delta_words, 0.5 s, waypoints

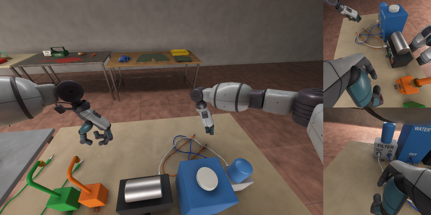R 322 611 498, 39 91 15, -7 19 -98, 13, tips 24 34 133, 26 82 135, 9 54 93. L -302 473 290, -28 86 -44, -88 -41 -24, 10, tips 24 -37 133, 26 -80 135, 9 -54 93. Base. Camera 1547, 0 65 76, 100 0 0

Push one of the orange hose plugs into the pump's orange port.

R left 74 down 22 near 6 tipnear 5 ccw 21 tipright 1 close 1t500500500i500500500m500500500 L right 0t500500500m500500499 B500500500
